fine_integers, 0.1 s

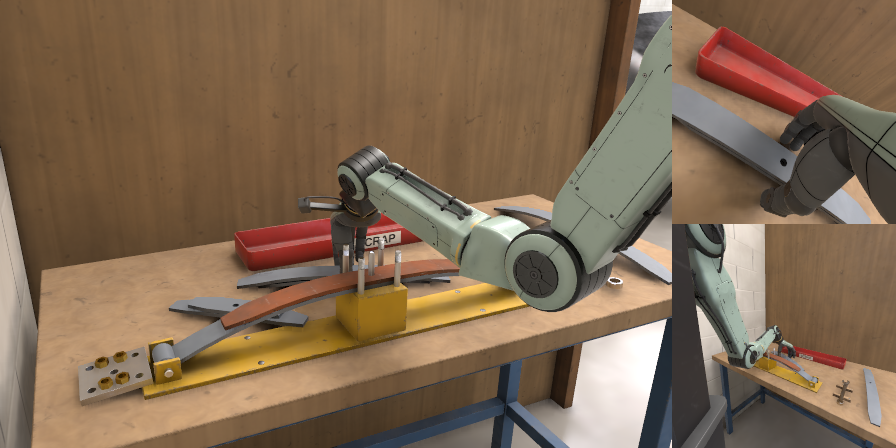R 664 -210 27, 1 0 -100, 62 -78 1, 71, tips 19 12 149, 27 102 150, 5 102 150, -16 120 146. Base. Camera 85 653 516, 53 -77 -35, -82 -57 0
66441,-20955,2715,29613,10361,186,7079,1944,1181,14877,2689,10164,15009,516,10176,15018,-1630,12045,14592,0,0,0

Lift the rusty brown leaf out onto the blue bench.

66459,-20965,2750,29611,10359,190,7399,1955,1019,14845,2685,10252,15006,520,10270,15019,-1635,11799,14519,12,0,1
